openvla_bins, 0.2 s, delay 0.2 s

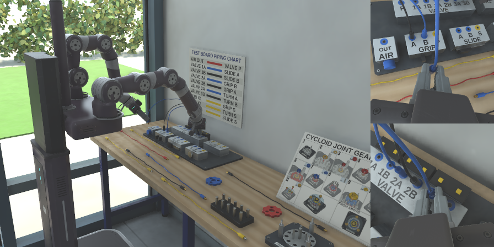R 78 49 2099, 13 52 85, 98 6 -19, 12. L -222 -29 2076, 66 66 35, 22 27 -94, 12. Base. Camera 1517, 1 -95 -31

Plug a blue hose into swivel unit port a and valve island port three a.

128 128 128 127 128 127 72 128 128 128 128 128 128 1 128 128 128
